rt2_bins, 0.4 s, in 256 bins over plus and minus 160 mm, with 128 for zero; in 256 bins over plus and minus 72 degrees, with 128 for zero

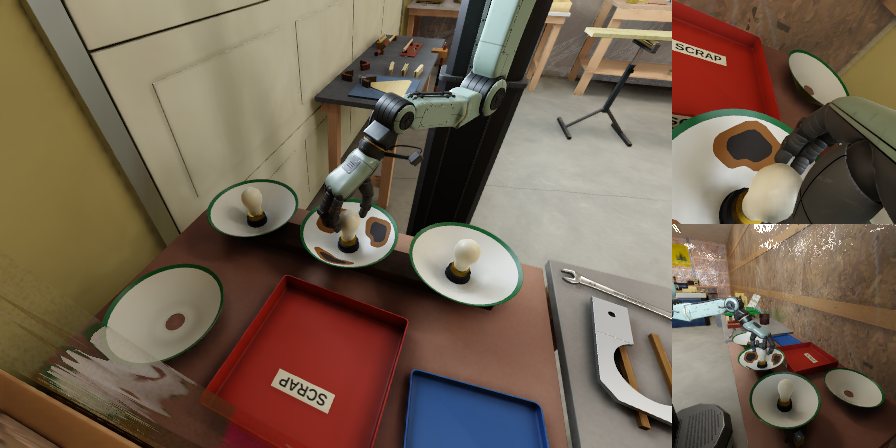R 482 -264 952, 0 0 -100, 76 -65 0, 62, tips 19 15 149, 30 96 150, 8 97 150, -14 49 79. Base. Camera 1023 -114 1460, -69 -23 -69, -32 95 -1

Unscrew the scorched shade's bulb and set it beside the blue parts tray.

0 128 129 128 129 128 84 116 128 128 128 128 128 128 128 128 128 128 128 128 128 128 128
